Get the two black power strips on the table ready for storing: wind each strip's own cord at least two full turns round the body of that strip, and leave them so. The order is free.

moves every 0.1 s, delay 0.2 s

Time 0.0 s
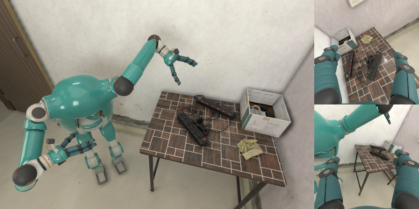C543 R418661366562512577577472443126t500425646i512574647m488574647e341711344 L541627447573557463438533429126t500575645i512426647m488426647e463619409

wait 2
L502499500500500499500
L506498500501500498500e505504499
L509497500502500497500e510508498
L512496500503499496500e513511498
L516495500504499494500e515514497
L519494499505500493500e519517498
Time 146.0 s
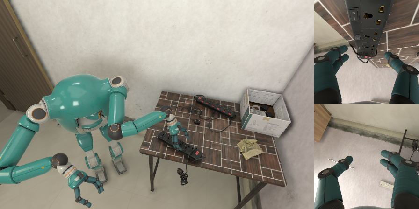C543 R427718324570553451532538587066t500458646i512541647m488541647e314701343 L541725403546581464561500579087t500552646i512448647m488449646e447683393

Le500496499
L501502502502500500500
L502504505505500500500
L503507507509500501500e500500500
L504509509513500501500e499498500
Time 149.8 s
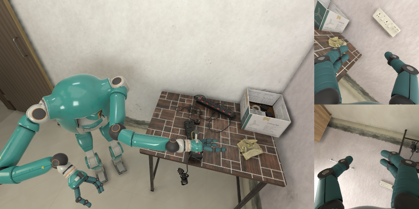C543 R427718324570553451532538587066t500458646i512541647m488541647e314701343 L579688372600505500503437422087t500553646i512449647m488449646e449684393

L509479494496507496500
L509478493495508495500
L510475493494509496500
L510474491494510496500e511486500
L509472491494511496500e512490501
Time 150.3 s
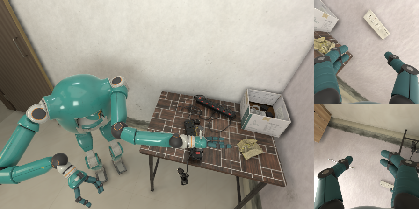C543 R427718324570553451532538587066t500458646i512541647m488541647e314701343 L583678369599497490491432428087t500553646i512449647m488449646e453680393

L509473489494512497500e512491502
L510471488493514498500e515488503
L509471486493516499500e518484503
L507472486493517500500e518484504
L505473486493518502500e519485505
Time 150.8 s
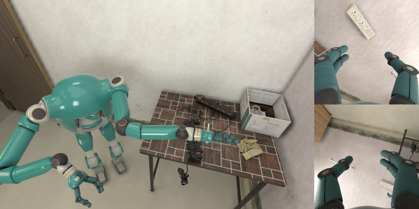C543 R427718324570553451532538587066t500458646i512541647m488541647e314700343 L588662362595489469472424441087t500553646i512449647m488449646e460673393

L503473485494520504500e521485507
L502478485495521506500e523485509
L500478486495522508500e525483511
L497483489497522511500e527484513
L495486492499522513500e527484515
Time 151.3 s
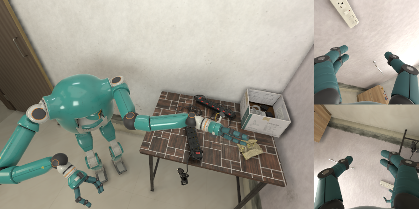C543 R427717324570553451532538587066t500458646i512541647m488541647e314700343 L590647353579489439460416463087t500553646i512449647m488449646e471664397

L493491496501522516500e529483518
L491496502504522518500e530485521
L489498511506520519500e531484523
L489504520510518520500e530488526
L493503531514516513500e534492532
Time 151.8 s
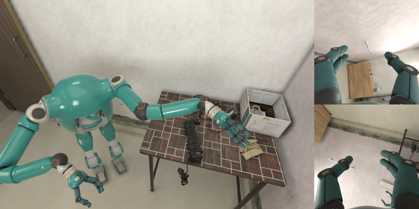C543 R427717324570553451532538587066t500458646i512541647m488541647e314700343 L586641349549506413473406478087t500553646i512449647m488449646e486655405

L503505534517514496500e534503535
L514500524514511474500e528512529
L518498508510509460500e518521519
L515494495506507456500e510524510
L510493489504506456500e508525506
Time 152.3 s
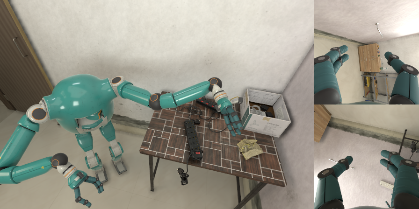C543 R427717324570553451532538587066t500458646i512541647m488541647e314701343 L586643363526531409467414461087t500553646i512449647m488449646e503655420

L507494486504506456500e506525506
L504496484504505457500e505525506
L500499483504504459500e504526506
L498501483504503460500e503527507
L498505484504501461500e504528509
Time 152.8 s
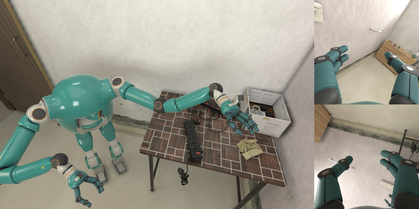C543 R427718324570553451532537587066t500458646i512541647m488541647e314701343 L591640357534515407411472463087t500553646i512449647m488449646e508667425

L500508486503499462500e504528512
L501509490503497462500e505528516
L503512495504493463500e506529520
L505511501504490466500e506528524
L505509506503488471500e506524526
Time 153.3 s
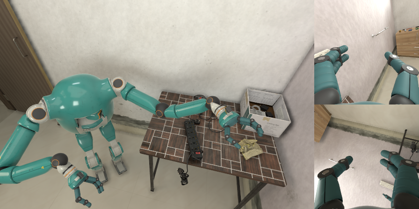C543 R427718324570553451532537587066t500458646i512541647m488541647e314701343 L591643350538495407417542464087t500553646i512449647m488449646e510682431

L504509509501488475500e506521527
L501507510500489478500e505517528
L497510510500490481500e505515528
L494510509500491484500e505511528
L492513509500493486500e506507529
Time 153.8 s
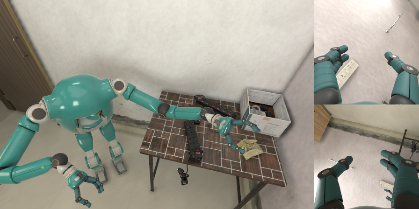C543 R427718324570553451532537587066t500458646i512541647m488541647e314701343 L594648353549476416459578453087t500553646i512449647m488449646e514694445

L490517508499495488500e506504529
L490520508500497491500e505501529
L490523508501499494500
L492525509501501496500
L494527509501502498500e506489525
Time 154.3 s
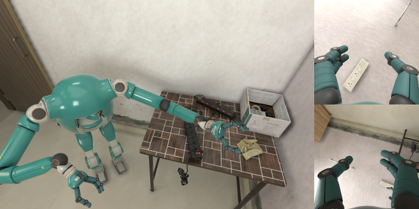C543 R427718324570553451532537587066t500458646i512541647m488541647e314701343 L590656358551463423486585449087t500553646i512449647m488449646e517698461

L497525509502502500500e505487522
L500524510503503502500e504488519
L502523511503503503500e504488517
L503521512503503503500e503488515
L503518512503503503500e502489513
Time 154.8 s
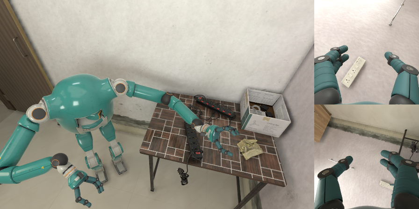C543 R427718324570553451532537587066t500458646i512541647m488541647e314701343 L587670363548464420487587452087t500553646i512449647m488449646e520694473

L504516511502502503500e502489510
L504515510502501503500e502491508
L504512509502501503500e501492508
L503510508502501503500
L503507507502501502500
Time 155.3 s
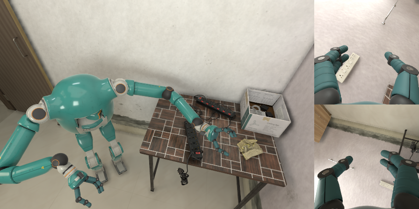C543 R427718324570553451532537587066t500458646i512541647m488541647e314701343 L589680370547470417480588457087t500553646i512449647m488449646e521688480

L502505505501501501500
L501503503
hold
hold
hold
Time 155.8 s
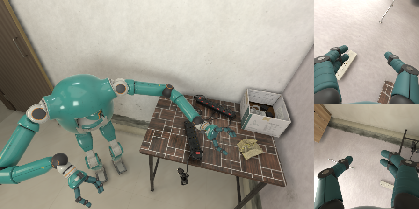C543 R427718324570553451532538587066t500458646i512541647m488541647e314701343 L591684373546473415476588459087t500553646i512449647m488449646e521686482

L499501499501500500500
L497503497503501500500
L493507494505501500500
L488512490508502499500
L483517488512503499500e499502503
L479519488515504498500e499502505
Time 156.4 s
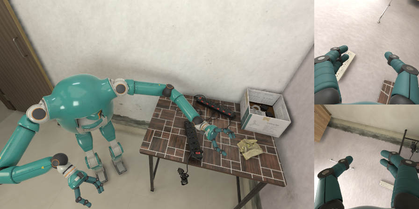C543 R427718324570553451532538587066t500458646i512541647m488541647e314701343 L589685372545477414476590463087t500553646i512449647m488449646e521685483

L474523487517506497500e498504506
L471525488519507495500e499504504
L467527490521507493500e499503506
L464528494523508492500e499502506
L462528498524509491500e498502508
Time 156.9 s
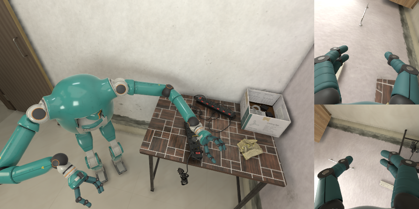C543 R427718324570553451532537587066t500458646i512541647m488541647e314701343 L576697365536501407480598493087t500553646i512449647m488449646e520687485

L461527503525510489500e498501508
L462526508526510487500e498502508
L464523514526511486500e498503508
L468522520526511485500e498502509
L472518524525511485500e498501508
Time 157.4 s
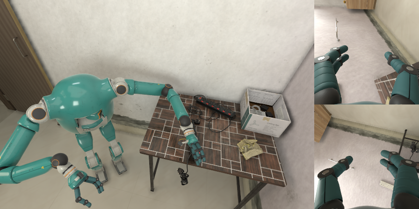C543 R427718324570553451532538587066t500458646i512541647m488541647e314700343 L555713365525537411503592539087t500553646i512449647m488449646e519690489

L476514528525510484500e497503508
L480512531524509484500e497504508
L484508533523509485500e497504509
L487505533521508486500e497503507
L490502533520506486500e498501507
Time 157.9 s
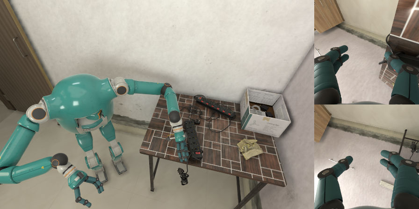C543 R427718324570553451532538587066t500458646i512541647m488541647e314701343 L541723380526568431538558572087t500553646i512449647m488449646e518691494

L493500532518505487500e498502506
L495498529516504489500e498502505
L496496526514503491500e498501504
L498496522512502493500e499500503
L498497517509501494500e499501502
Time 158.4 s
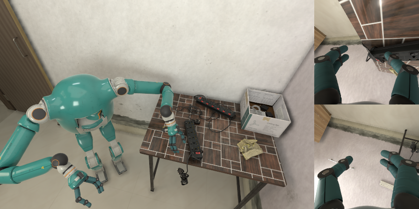C543 R427718324570553451532537587066t500458646i512541647m488541647e314701343 L536724399538580454558518579087t500553646i512449647m488449646e516693499

L499498512506501496500e499501502
L499499507504501498500e500500501
L500500503
hold
hold
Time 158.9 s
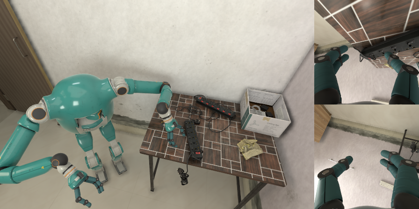C543 R427718324570553451532537587066t500458646i512541647m488541647e314701343 L535723408545582464562500579087t500553646i512449647m488449646e516693500

hold
L506500506500508500500
L512500513501516500500
L515500517501518500500
L516499515500518500500
L516499515500519500500
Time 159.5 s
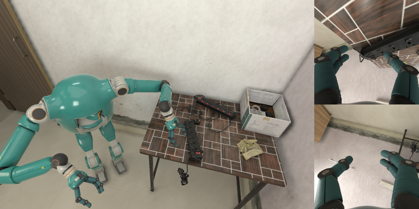C543 R427718324570553451532537587066t500458646i512541647m488541647e314701343 L538722410540582460571500571087t500553646i512449647m488449646e514692506

L515500515501519500500
L515500515501518500500
L515500515501519500500e494505508
L515500516501519500500
L516500515501519500500
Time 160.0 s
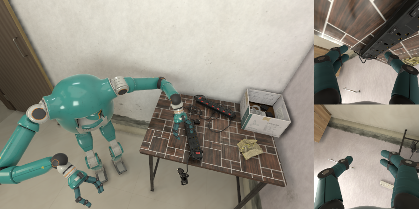C543 R427718324570553451532537587066t500458646i512541647m488541647e314701343 L546722419524583449591500542087t500553646i512449647m488449646e509693516

L516500515501519500500
L514499514501517500500
L509499508500511500500
L503500502
hold
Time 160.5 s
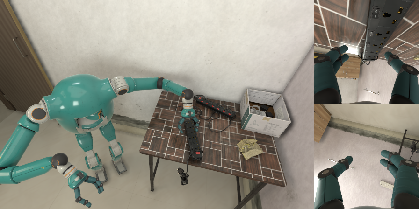C543 R427718324570553451532537587066t500458646i512541647m488541647e314701343 L554722427504583445600500508087t500553646i512449647m488449646e509693516

hold
L509509495
L518518489500499499500
L516521488
L508521490
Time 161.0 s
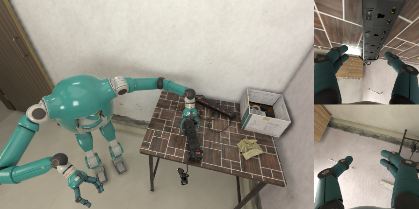C543 R427718324570553451532538587066t500458646i512541647m488541647e314701343 L556723426502583444600500505087t500553646i512449647m488449646e510693515

L503521492
L501518494
L500515495
L500512496
hold
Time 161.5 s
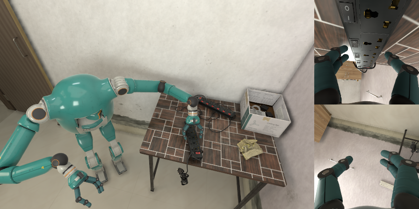C543 R427718324569553451532537587066t500458646i512541647m488541647e314701343 L561735421503583444600500505087t500553646i512449647m488449646e511697509

L500502500
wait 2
Lt500494500i500504500m500505500
Lt500493500m500506500
Li500505500
Lt500498500i500505500m500506500
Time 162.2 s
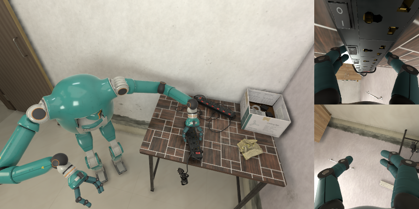C543 R427718324570553451532538587066t500458646i512541647m488541647e314701343 L561738420504583444600499506085t500552646i512449647m488449646e511699509

Li500505500m500506500
Li500505500
Lt500498500i500505500m500505500
Lt500497500i500505500m500505500
Lt500496500i500505500m500500501
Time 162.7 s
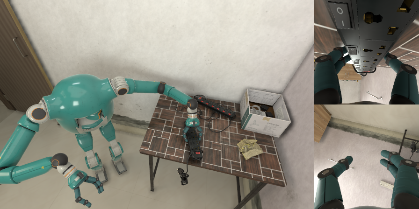C543 R427718324570553451532538587066t500458646i512541647m488541647e314701343 L561738420504583444600499506072t500547646i512456647m488458646e511699509

Lt500496500i500501500m500499500
Lt500495500i500499500m500499500
Lt500495500
Li500505500m500504500
Lt500484497i500515498m500514498
Lt500474493i500524495m500523496
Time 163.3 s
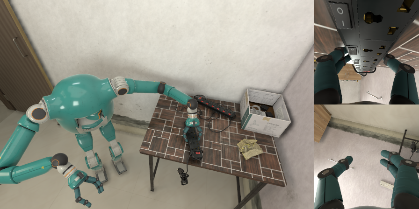C543 R427718324570553451532538587066t500458646i512541647m488541647e314701343 L561738420504583444600499506066t500541646i512458647m488458647e511699509

Lt500470492i500525495m500524496
Lt500469491i500527494m500525495
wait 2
L497499500500497500500t500470492
L494499499500493500500
L490498498501489500500
L486498497501486500500
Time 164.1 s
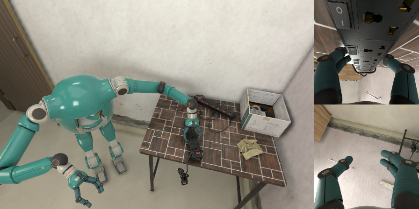C543 R427718324570553451532538587066t500458646i512541647m488541647e314701343 L560738420505583445600500509062t500539645i512461646m488460646e510699509

L485497495500485500500
L486498495500484501500
L487498494500484501500
L487499494500485500500
L487499493500485500500
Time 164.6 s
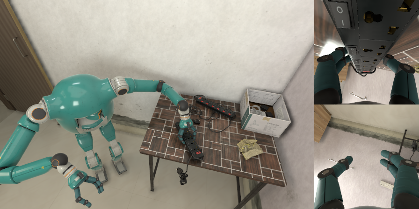C543 R427718324570553451532538587066t500458646i512541647m488541647e314701343 L553738418520584450593500536062t500539645i512461646m488460646e509698513

L487499492500484500500
L488499491500484500500
L488499490499484501500
L489499489499484501500
L490499489500485500500
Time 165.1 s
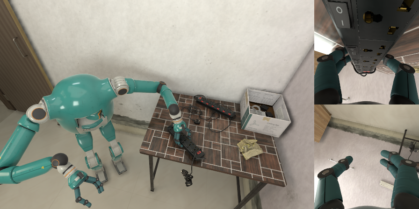C543 R427718324569553451532538587066t500458646i512541647m488541647e314701343 L547738414534584458579499561062t500539645i512461646m488460646e509700511

L490499488500485500500
L491499488499485500500
L493498490499487500500
L495498492500490501500
L497499495
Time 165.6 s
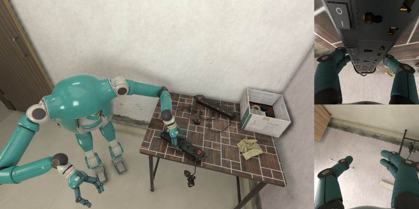C543 R427718324569553451532538587066t500458646i512541647m488541647e314701343 L541738408545584469558499581062t500539645i512461646m488460646e512703500

L499498499500499500500
hold
L500499500499500500500
L500499500
hold
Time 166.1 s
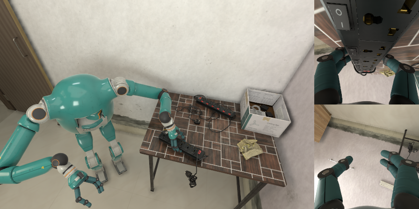C543 R427718324570553451532538587066t500458646i512541647m488541647e314701343 L540737406546584472553499585062t500539645i512461646m488460646e513705495

hold
L498491497498500498500
L497484494497500495500
L497480492496500494500
L496480491496500493500
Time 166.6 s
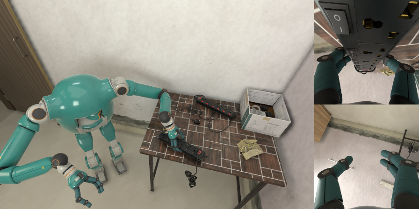C543 R427718324569553451532538587066t500458646i512541647m488541647e314701343 L540735405548583470553500585062t500539645i512461646m488460646e513705495

L495479489495501492500
L495480487494501491500
L494481485493501491500
L493481485494501491500
L492481484494501491500
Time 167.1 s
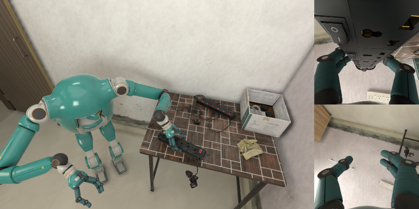C543 R427718324569553451532538587066t500458646i512541647m488541647e314701343 L538725399559572463553500585062t500539645i512461646m488460646e514703492

L491481483494502492500
L490482483495502492500
L490481484495502492500
L491477486495502494500
L491472488496502495500
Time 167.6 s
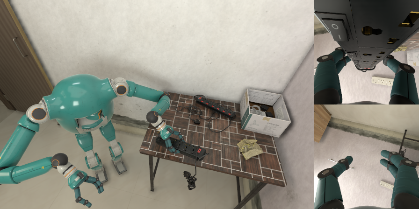C543 R427718324569553451532538587066t500458646i512541647m488541647e314701343 L534715390568558455556499583062t500539645i512461646m488460646e515704484

L491465492497503496500
L492459496498504497500
L493456498498503498500
L492456499498503499500
L492455498499503499500
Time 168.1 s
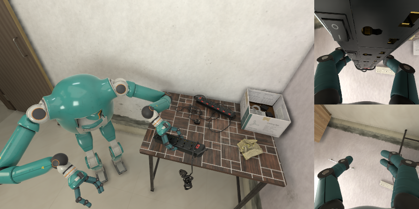C543 R427718324569553451532538587066t500458646i512541647m488541647e314701343 L529697385569551448560499580062t500539645i512461646m488460646e518699477

L493458498499503499500
L496474499499502499500
L499491500e500499496
hold
hold
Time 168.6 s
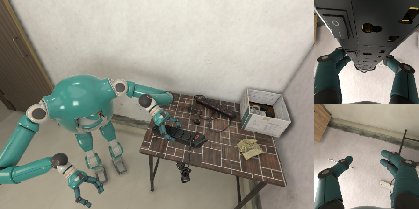C543 R427718324570553451532538587066t500458646i512541647m488541647e314701343 L526678384567549445564500577062t500539645i512461646m488460646e520690469

hold
hold
hold
hold
hold
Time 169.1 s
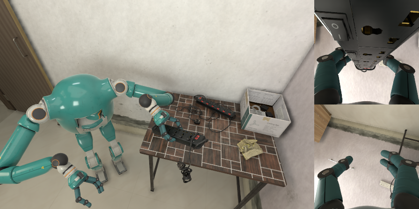C543 R427718324569553451532537587066t500458646i512541647m488541647e314701343 L526678384567549445564500577062t500539645i512461646m488460646e520690469

hold
hold
hold
hold
hold
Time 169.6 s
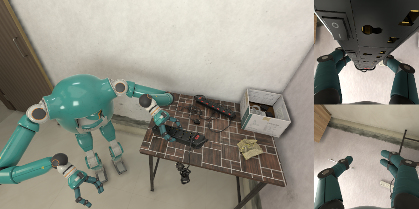C543 R427718324569553451532538587066t500458646i512541647m488541647e314701343 L526678384567549445564500577062t500539645i512461646m488460646e520690469

hold
hold
hold
hold
L498494500498502502500e501497502
L497490499496504505500e501494504
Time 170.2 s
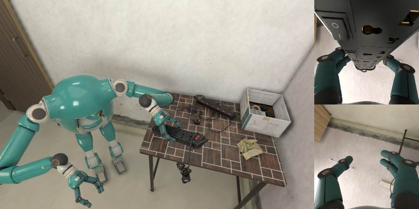C543 R427718324569553451532538587066t500458646i512541647m488541647e314701343 L526678384567549445564500577062t500539645i512461646m488460646e520690469

L496485498493505508500e502491508
L496482498492506511500e501494506
L496480499491507512500
L495478498490508513500
L496478499491508514500
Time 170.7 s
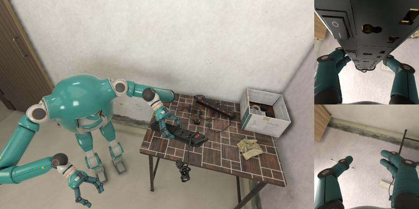C543 R427718324570553451532538587066t500458646i512541647m488541647e314701343 L524671383554552435569517571062t500539645i512461646m488460646e521688471

L496478500491507514500
L496479501490507513500
L496480501490508514500
L496480501490508514500
L496480500489507513500
